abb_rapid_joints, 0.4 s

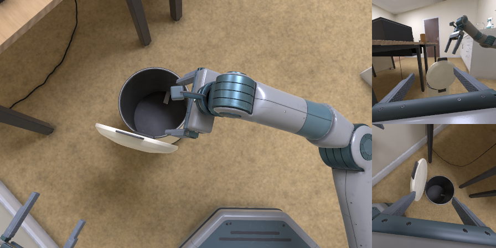R joints 103 -12 -60 66 -90 95 2, 569 269 641, 9 42 -90, 98 -20 0, 120. L joints 165 35 90 121 68 110 -160, 309 560 616, 88 -46 -7, -46 -89 9, 128. Torso joints 82. Camera 403 244 1474, 15 0 -99, 2 -100 0
T_ROB_R: MoveAbsJ [103.0,-11.7,-59.6,66.2,-90.4,94.6,2.4], vmax, fine, tool0;
T_ROB_R: g_MoveTo 120.5;
T_ROB_L: MoveAbsJ [164.8,34.6,89.8,121.1,67.7,110.1,-159.6], vmax, fine, tool0;
T_ROB_L: g_MoveTo 128.0;
Set_torso [82.0];

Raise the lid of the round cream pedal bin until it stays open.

T_ROB_R: MoveAbsJ [103.5,-10.8,-59.2,66.2,-89.7,95.4,1.9], vmax, fine, tool0;
T_ROB_R: g_MoveTo 128.0;
